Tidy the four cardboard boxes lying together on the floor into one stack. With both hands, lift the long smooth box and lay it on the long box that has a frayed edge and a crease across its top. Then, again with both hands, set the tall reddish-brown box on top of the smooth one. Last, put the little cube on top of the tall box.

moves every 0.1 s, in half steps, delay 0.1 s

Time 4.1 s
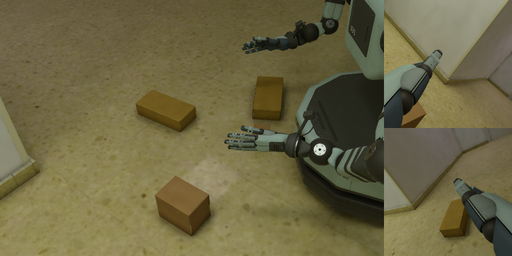C542 R539723590442529424421504562025t546587562i522620581m504629585r485622582e611657637 L521705474460508591591498541024t547413562i522381584m504372586r485378582e578664395

R454486498528480495500e354434501 L500498500
R454486496528478495500e368434483 Li500499499e500500500
R455484499531480494500e390432472 Lt499500500i500500499
R457486500529480493500e415438468
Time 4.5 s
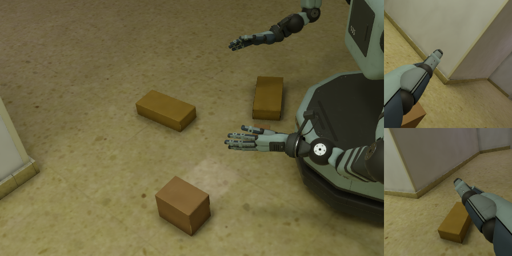C542 R529721590456548424412496548025t546587562i522620581m504629585r485622582e583642634 L521705474460508591591498541025t548413562i522381583m504371585r485378582e578663395

R457486500529480493500 Li500499498
R457486500529480493500
R458486498529480493500
R460488499529480493500
